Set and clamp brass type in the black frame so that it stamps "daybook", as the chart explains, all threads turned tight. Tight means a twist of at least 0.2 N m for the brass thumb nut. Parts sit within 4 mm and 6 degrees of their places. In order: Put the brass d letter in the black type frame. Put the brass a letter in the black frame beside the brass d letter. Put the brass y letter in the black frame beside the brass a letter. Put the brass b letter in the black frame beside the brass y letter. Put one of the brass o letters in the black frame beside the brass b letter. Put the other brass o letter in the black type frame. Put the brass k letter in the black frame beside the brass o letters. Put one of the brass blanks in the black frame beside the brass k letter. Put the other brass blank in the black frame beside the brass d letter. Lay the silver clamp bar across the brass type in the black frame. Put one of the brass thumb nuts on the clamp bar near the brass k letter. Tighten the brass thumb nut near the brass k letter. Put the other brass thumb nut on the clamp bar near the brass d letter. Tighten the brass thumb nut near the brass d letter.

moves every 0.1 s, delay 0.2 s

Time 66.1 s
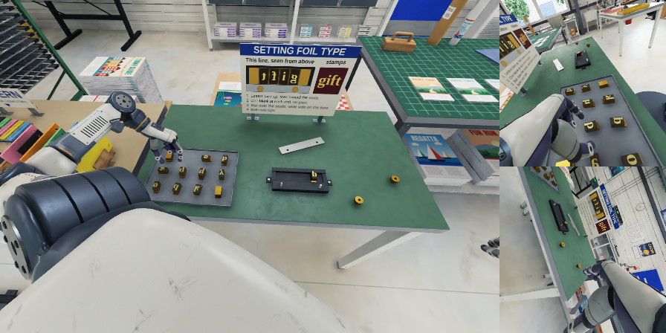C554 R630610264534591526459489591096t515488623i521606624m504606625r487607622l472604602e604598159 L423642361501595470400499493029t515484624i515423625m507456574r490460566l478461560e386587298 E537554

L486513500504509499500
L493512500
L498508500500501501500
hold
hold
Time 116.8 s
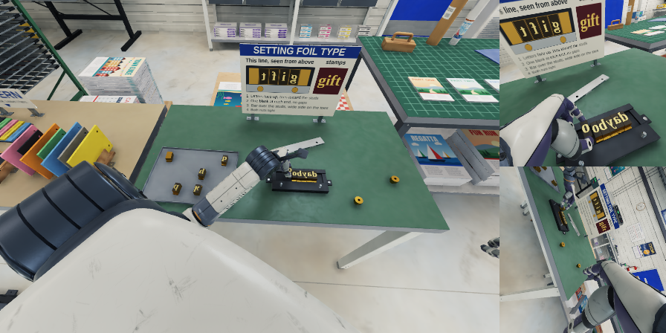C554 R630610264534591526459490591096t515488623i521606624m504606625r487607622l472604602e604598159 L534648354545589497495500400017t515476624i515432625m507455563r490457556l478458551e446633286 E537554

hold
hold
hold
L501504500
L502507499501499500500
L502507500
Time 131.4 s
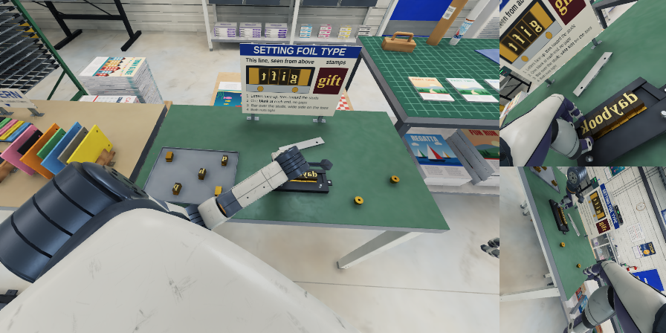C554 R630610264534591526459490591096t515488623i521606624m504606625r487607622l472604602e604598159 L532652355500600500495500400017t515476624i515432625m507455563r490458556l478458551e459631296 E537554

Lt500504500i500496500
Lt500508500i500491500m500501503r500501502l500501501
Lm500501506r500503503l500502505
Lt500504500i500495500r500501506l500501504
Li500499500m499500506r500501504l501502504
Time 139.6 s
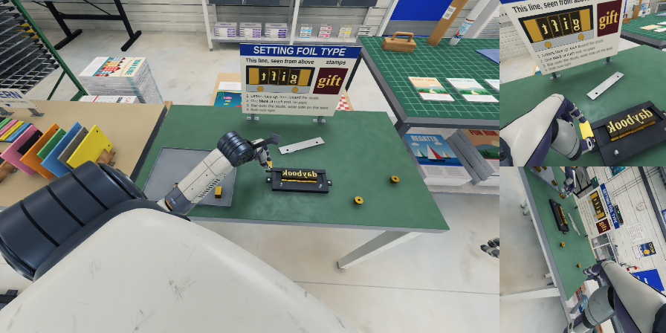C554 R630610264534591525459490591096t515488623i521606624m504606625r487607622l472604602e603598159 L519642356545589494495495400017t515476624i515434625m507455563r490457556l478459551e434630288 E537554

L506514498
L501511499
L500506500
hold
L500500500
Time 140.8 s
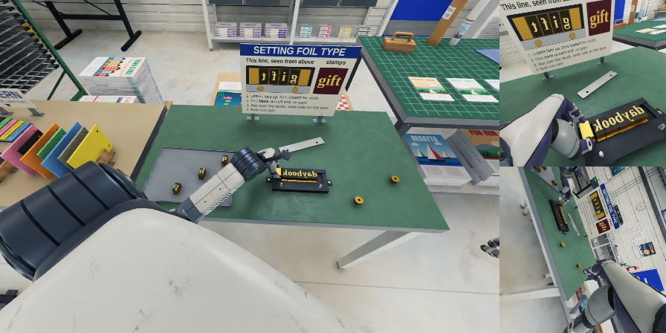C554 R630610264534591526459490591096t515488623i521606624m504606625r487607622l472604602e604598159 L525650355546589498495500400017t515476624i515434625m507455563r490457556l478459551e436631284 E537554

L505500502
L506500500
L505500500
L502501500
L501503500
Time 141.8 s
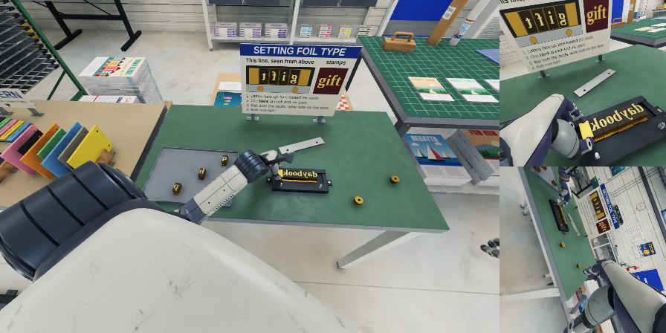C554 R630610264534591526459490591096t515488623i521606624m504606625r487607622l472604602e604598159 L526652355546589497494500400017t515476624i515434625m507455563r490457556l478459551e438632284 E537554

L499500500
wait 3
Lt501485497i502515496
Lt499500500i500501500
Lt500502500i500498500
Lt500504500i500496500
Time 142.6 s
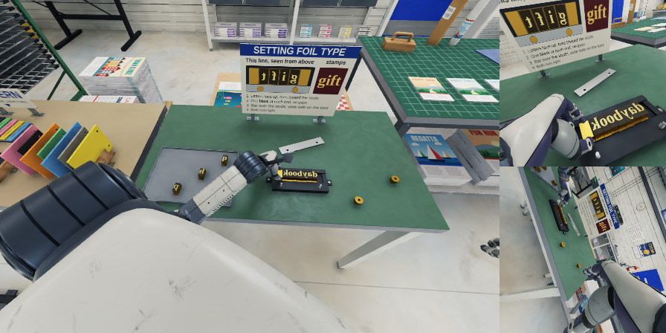C554 R630610264534591526459490591096t515488623i521606624m504606625r487607622l472604602e604598159 L526653355546589497494500400018t514478624i515433626m507455563r490457556l478459551e437632284 E537554

Lt500506500i500492500m500501503r500501502l500501502
Lt500505500i500492500m500501506r500503503l501502503
Lt500501500i500495500r500502506l500501505
Lt501499500m499500506
L500496500t501498500i500501499m499500505r500500503l500500502
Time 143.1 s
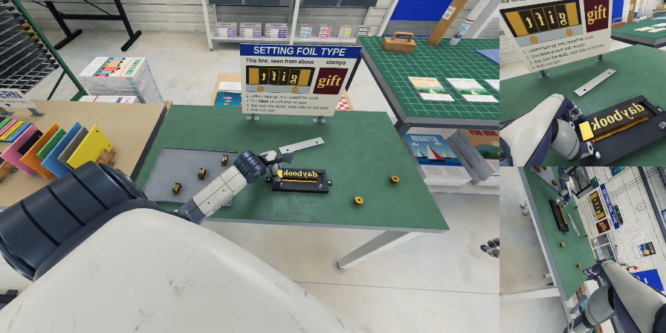C554 R630610264534591526459490591096t515488623i521606624m504606625r487607622l472604602e604598159 L526653355546589497494500400028t514484624i515424626m507456568r490460559l479461554e437632284 E537554

L500489500m500500505r500500502l500500502
L497480499m500500503r500500502
L490474497r500500502
L478473493r500500502l501500502
L462478488r500500502
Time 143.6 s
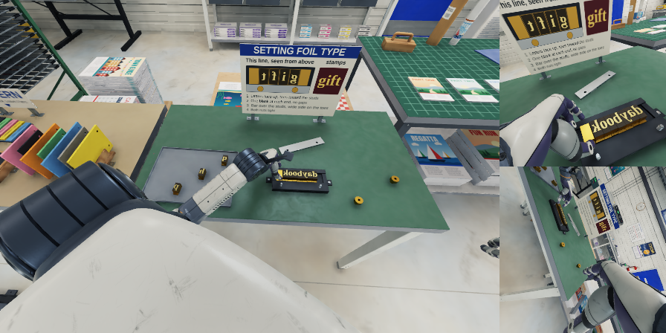C554 R630610264534591526459490591096t515488623i521606624m504606625r487607622l472604602e603598159 L525646355546589498494500400026t515482624i515425625m506456574r490460564l478461558e437631285 E537554

L448486484500499501500
L438492481
L435497480
L436500481
L442502483500499499500
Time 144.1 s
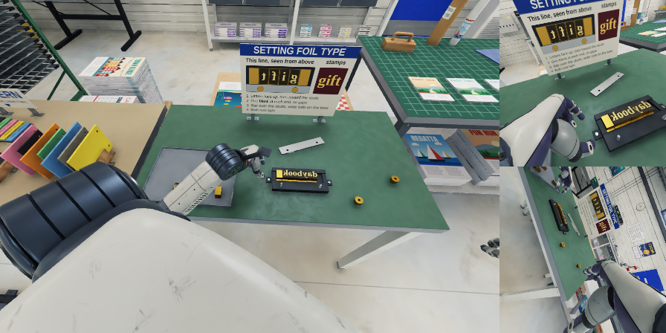C554 R630610264534591526459490591096t515488623i521606624m504606625r487607622l472604602e604598159 L500639347545589498495500400026t515482624i515425625m506456574r490460566l479461559e415624275 E537554

L448504484
L455506486500499500500
L461508488
L470511492
L479515494e489483484
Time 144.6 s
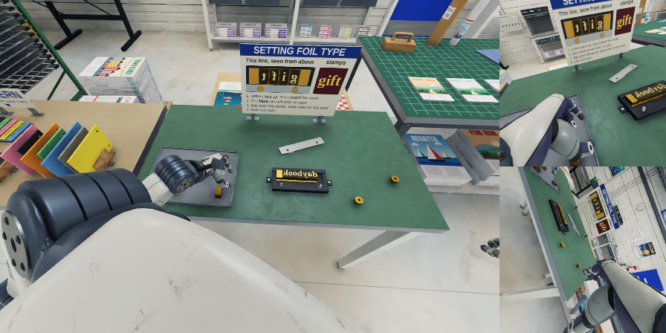C554 R630610264534591526459490591096t515488623i521606624m504606625r487607622l472604602e604598159 L478641340546589499496500400026t515482624i515425625m506456574r490460566l479461559e396608256 E537554

L489516497e495492491
L495513498e499497495
L499509500
L500505500
hold
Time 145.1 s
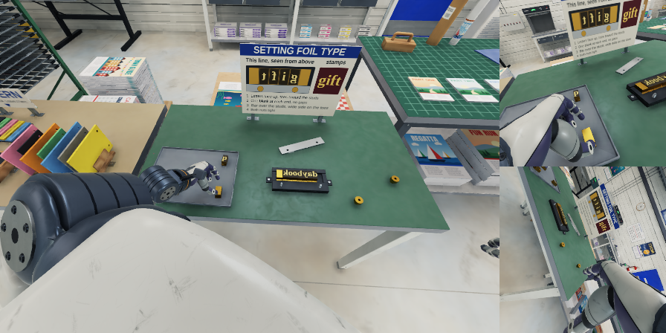C554 R630610264534591526459490591096t515488623i521606624m504606625r487607622l472604602e604598159 L470647338545589499496500400026t515482624i515425625m506456574r490460566l479461559e393603251 E537554

hold
hold
L501508499499499500500
L501515499
L501517499
L500514500
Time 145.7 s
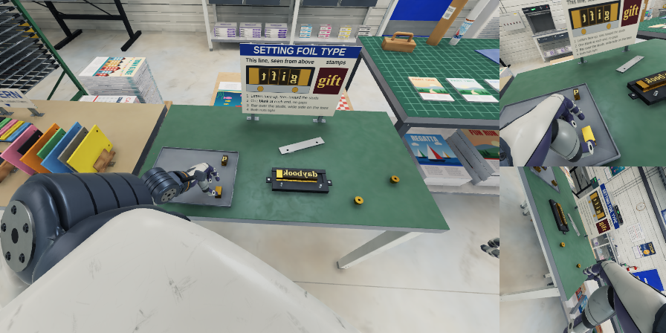C554 R630610264534591526459490591096t515488623i521606624m504606625r487607622l472604602e604598159 L470649338546589498497500400026t515482624i515425625m506456574r490460566l479461559e394604250 E537554

L500509500
L500505500
L500502500
hold
hold
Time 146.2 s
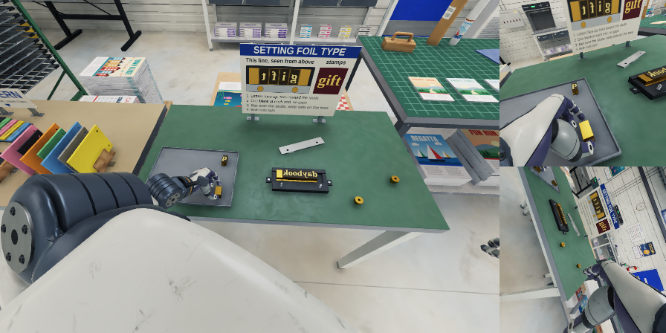C554 R630610264534591526459490591096t515488623i521606624m504606625r487607622l472604602e604598159 L470655338545589498497500400026t515482624i515425625m506456574r490460566l479461559e395605249 E537554

Lt500495500i500504500
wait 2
Lt500496500i500503500
Li500503500
Lt500496500i500503500
Lt500499500i500500501
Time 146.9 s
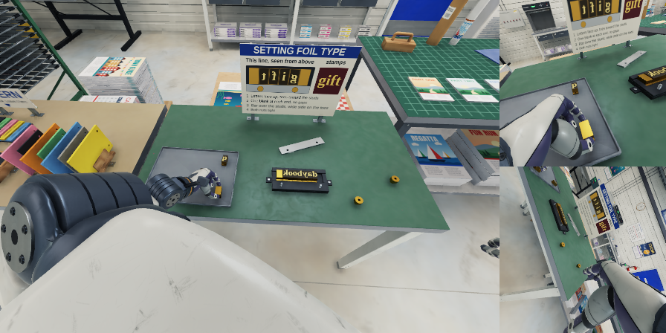C554 R630610264534591526459490591096t515488623i521606624m504606625r487607622l472604602e604598159 L470655338545589498497500400018t515476625i515429625m506456574r490460566l479461559e395605250 E537554

Lt501489497i501510498m500500499r500500499l500500499
Lt502479494i503520494m500500497r500500497l500500497
Lt502473491i504527491
L500499500m500500497r500500497
L500493500t502473491i503527491m500500497r500500497l501499498
L501485501t503473491m500500497l501499498
L507476501m500500497r500500497l501499498
L515471502m500500497r500500497l500500498
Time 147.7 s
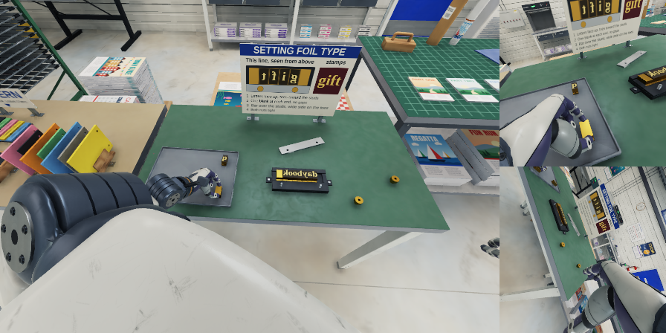C554 R630610264534591526459490591096t515488623i521606624m504606625r487607622l472604602e604598159 L470653338545589498497499400015t514474624i516431625m506456570r490460561l479460555e395605250 E537554

L530473505498500502500
L544478508495500504500t504472490m500500497r500499498l500500498
L557484511493501505500
L565488512493501505500
L569491512494501505500m500499498r499499499l500499499
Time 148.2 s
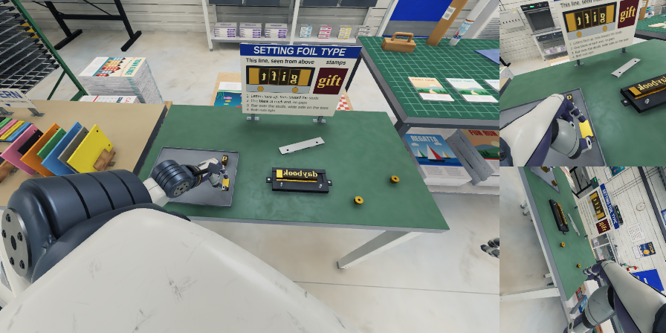C554 R630610264534591525459490591096t515488623i521606624m504606625r487607622l472604602e604598159 L486641341542591494497494400015t515474624i515432625m506456565r490459558l479460552e404617265 E537554

L570493511495501505500
L570495510496501503500
L570496511r500499499
L570498511
L568499510
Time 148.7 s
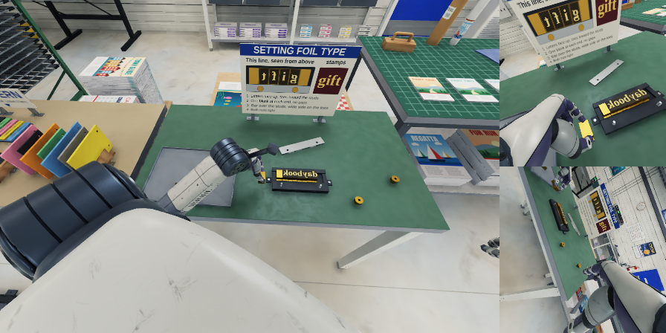C554 R630610264534591525459490591096t515488623i521606624m504606625r487607622l472604602e604598159 L519639346536592486497486401015t515474624i515431625m506455563r490458557l478459551e436630291 E537554

L565500509502501498500e554499517
L560501508504501497500e539495518
L553503507506501496500e527493519
L546505506506500495500e518492519
L539508505507500494500e512493515
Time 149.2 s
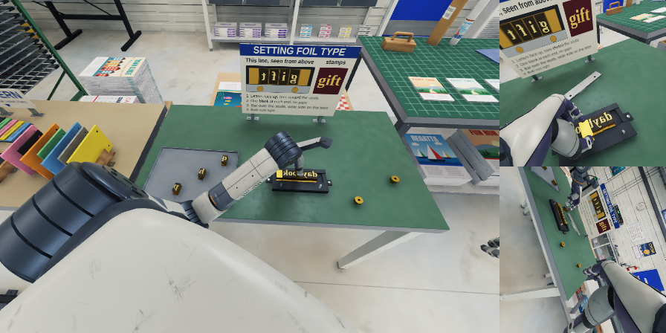C554 R630610264534591525459490591096t515488623i521606624m504606625r487607622l472604602e603598159 L547639350537592488495489401015t515474624i515431625m506455563r490458556l478459551e460629301 E537554

L532511505506500494500e509496507
L521515503505500495500e505500499
L512517501503500496500
L504515500
L501511500
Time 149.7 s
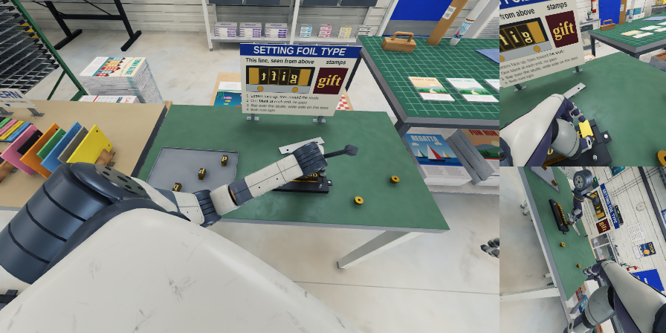C554 R630610264534591526459490591096t515488623i521606624m504606625r487607622l472604602e603598159 L564645353545589497495499400015t515474624i515432625m506455563r490458556l478459551e465627304 E537554

L500506500
L500503500
hold
hold
hold
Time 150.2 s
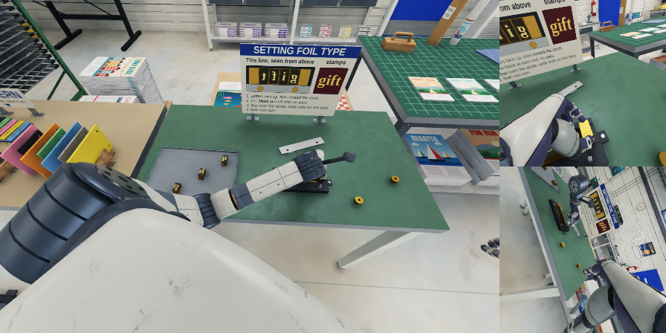C554 R630610264534591526459490591096t515488623i521606624m504606625r487607622l472604602e604598159 L565648353546589497495500400015t515474624i515432625m506455563r490458556l478459551e465628303 E537554

hold
L499504500
L498508499
L498508501500500501500
L498503502
L497500502t502473491r500499499
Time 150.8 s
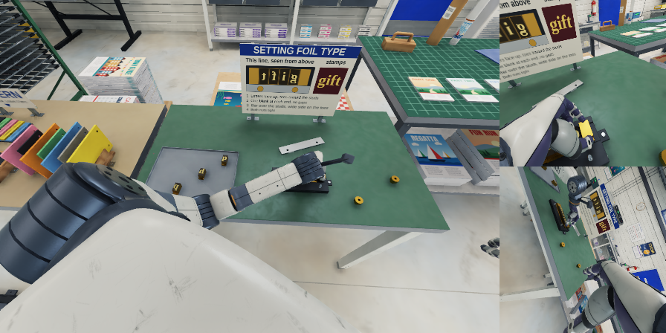C554 R630610264534591526459490591096t515488623i521606624m504606625r487607622l472604602e604598159 L564651353545589497495500400016t515474624i515432625m506455563r490458556l478459551e464628302 E537554

L496500502
hold
L498501501
L498503501
L498505501
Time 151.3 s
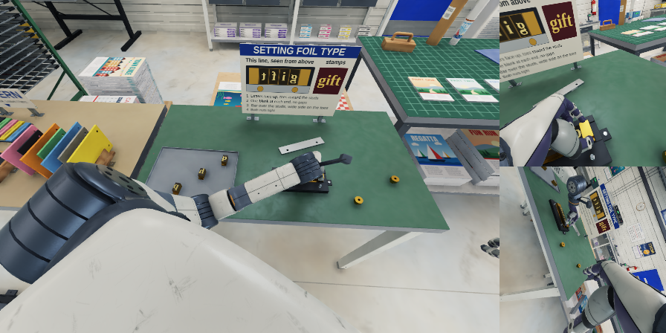C554 R630610264534591526459490591096t515488623i521606624m504606625r487607622l472604602e603598159 L563651353545589497494500400016t515475624i515432625m506455563r490457556l478459551e463628303 E537554

L499505501
L499504501
L500502500
hold
hold
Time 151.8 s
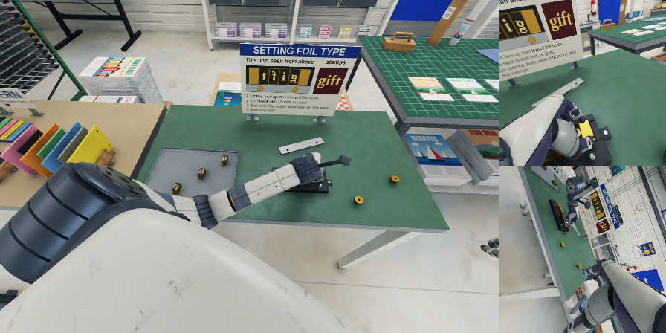C554 R630610264534591526459490591096t515488623i521606624m504606625r487607622l472604602e604598159 L563652353545589497494500400016t515475624i515432625m506455563r490457556l478459551e463628302 E537554

hold
L500501500t501478494i503520494
Lt500493499i501507499
Lt500501500i500499500
L500500500t500503500i500497500
Lt500505500i500496500
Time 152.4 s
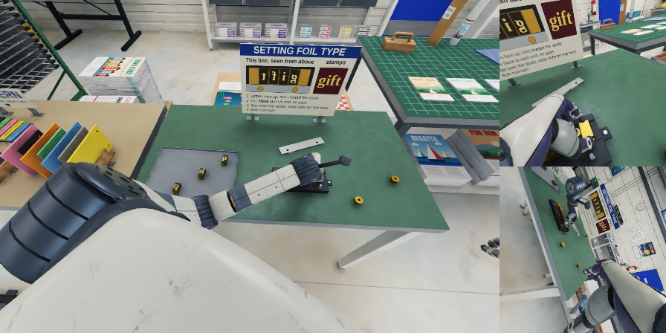C554 R630610264534591526459490591096t515488623i521606624m504606625r487607622l472604602e604598159 L563653353545589497495500400018t515476625i514431625m506455563r490457556l478459551e463628302 E537554

Lt500507500i500493500m500501505r500502504l500500503
Lt500505500i500495500m500502507l500501503
Lt500502500i500498500m500501509r500502507l501502506
L500499500m500500506r500500504
L500493500t500499500m500499504r500500504l500500503
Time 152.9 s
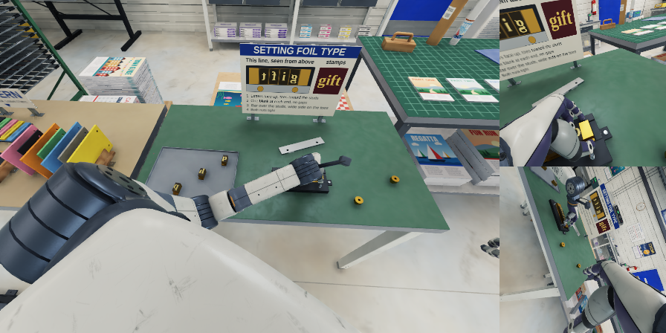C554 R630610264534591526459490591096t515488623i521606624m504606625r487607622l472604602e604598159 L563652353545589497495500400027t515482625i514424625m506457570r490459560l478460555e463629302 E537554

L500486500l500500502
L499477501r500500502l500500502
L499471502500499501500m500500501r500500502e507494511
L500470508500495507500e515488521
L500474513500491512500r500501501e524481530
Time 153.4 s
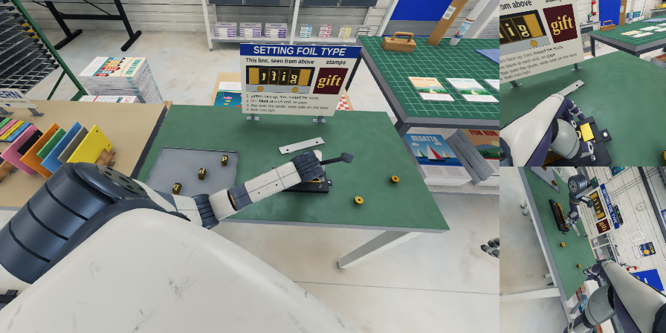C554 R630610264534591526459490591096t515488623i521606624m504606625r487607622l472604602e604598159 L563645353545589498495500400026t515482625i514424625m506456574r490459565l479461559e465628304 E537554

L500484516500489515500e526478531
L499492516500489514500e523478528
L498497514499491512500e520483519
L498498512499493510500
L499499510499495507500
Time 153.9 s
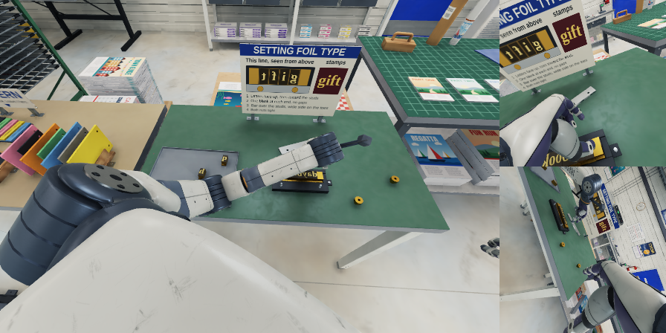C554 R630610264534591525459490591096t515488623i521606624m504606625r487607622l472604602e603598159 L562638360525597503511500401026t515482625i514424625m506456574r490460566l479461559e475618317 E537554

L499499508499497504500
hold
L500500502
hold
hold
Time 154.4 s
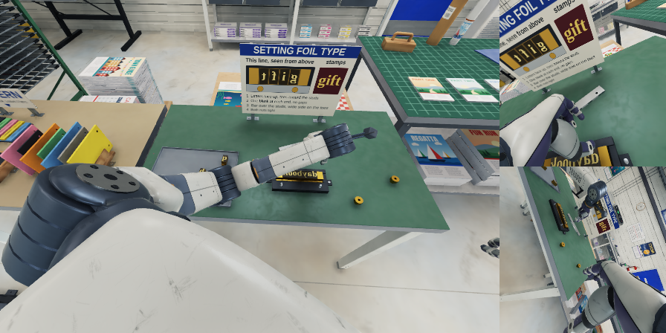C554 R630610264534591526459490591096t515488623i521606624m504606625r487607622l472604602e604598159 L561637363519598503516500401026t515482625i514424625m506456574r490460566l479461559e479616318 E537554

L500500500
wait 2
Lt500501500i500499500
Lt500507501i500491501
Lt500518501i500482501
Lt500526499i500474498
Lt500523498i501481498
Lt500514497i501488497
hold
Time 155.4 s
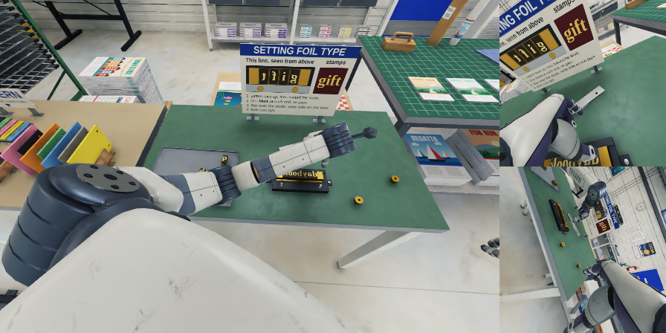C554 R630610264534591526459490591096t515488623i521606624m504606625r487607622l472604602e604598159 L561637363519598503516500401058t515502625i514402625m506456574r490460566l479461559e479616318 E537554

hold
hold
Lt500501500
hold
Lt500494501i500502500
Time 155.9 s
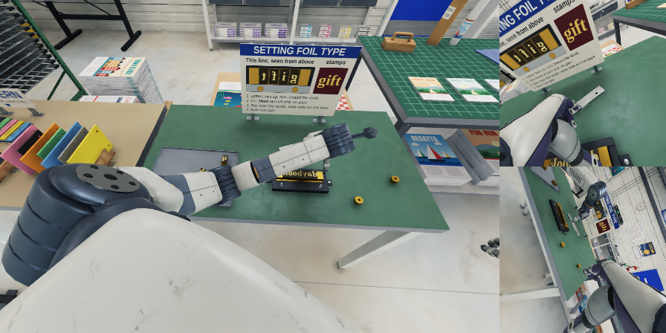C554 R630610264534591526459490591096t515488623i521606624m504606625r487607622l472604602e604598159 L561637363519598503516500401070t515512623i515399625m506456574r490460566l479461559e479616318 E537554

L499502505501499500500t501483501i500511500
L497505511502499499500t500484500
L495508521505498498500t500488495
L493511528508497496500t500489488i500508488
L491512537509496496500t501489488i500510489
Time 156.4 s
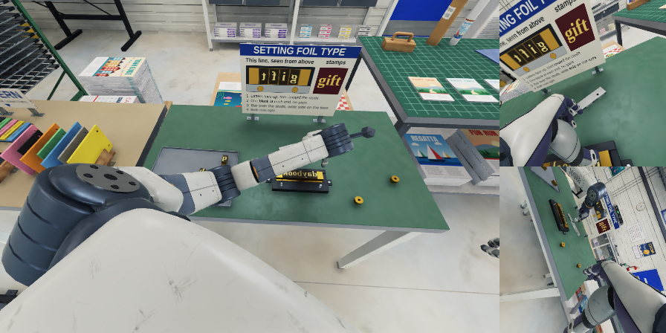C554 R630610264534591526459490591096t515488623i521606624m504606625r487607622l472604602e604598159 L560639368520598506517502402047t515495623i515410625m506456574r490460566l479461559e477616319 E537554

L489514543508494498500t501490499i501510497m500500499r500500499l500500499
L491514546502493503500t500500499i500502493m499500500r499500500l500501500
L493515544496493509500t498501495i500501493m500500501r500500501
L496515536491494512500t499502492i500500491m500500501r500500501
L498515526489496513500t500500495
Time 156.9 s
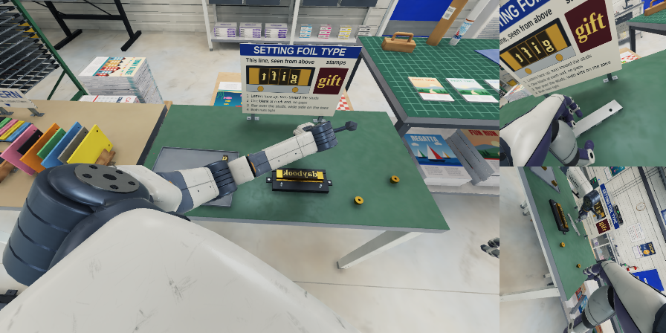C554 R630610264534591526459490591096t515488623i521606624m504606625r487607622l472604602e604598159 L556646388517598514526509404031t516485614i516422612m506456574r490460566l478461559e479613323 E537554

L498516515490497511500t501500498
L499517508493498508500
L499516503496499505500
L500512502
L500506500
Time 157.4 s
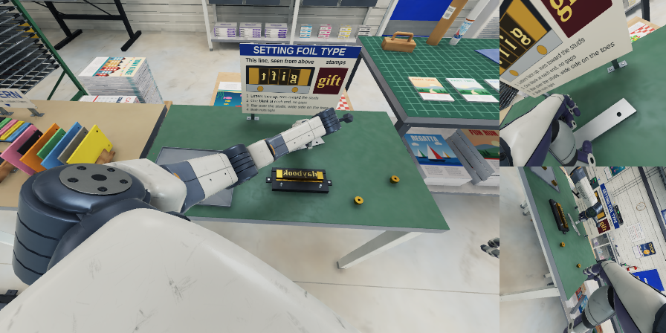C554 R630610264534591526459490591096t515488623i521606624m504606625r487607622l472604602e604598159 L554654395500600500530500405031t516485608i516421608m506456575r490460566l478461559e491604326 E537554

L500503500
hold
hold
hold
L501507501500499500500
L501513502
